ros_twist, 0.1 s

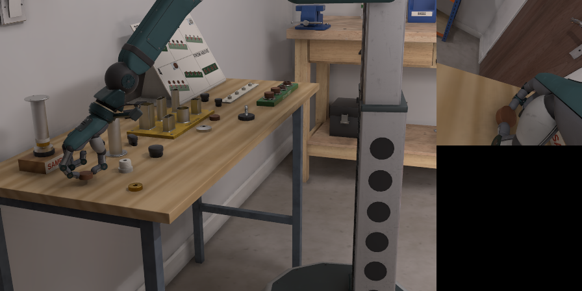R 568 503 16, 1 0 -100, 72 69 1, 15, tips 18 25 107, 17 67 108, 7 44 66. Base. Camera 8 1684 504, 20 -93 -32, -98 -20 -4

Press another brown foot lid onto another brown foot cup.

twist: {linear: {x: -0.054, y: -0.109, z: 0.124}, angular: {x: 0.02, y: 0.00, z: -0.08}}
gripper: {position: 0.000}
thumb: {thumb_x: 0.000, thumb_y: 0.000, thumb_z: 0.000}
index: {index_x: 0.000, index_y: 0.000, index_z: 0.000}
middle: {middle_x: 0.000, middle_y: 0.000, middle_z: 0.000}
cmd_vel: {linear: {x: 0.000, y: 0.000}, angular: {z: 0.00}}
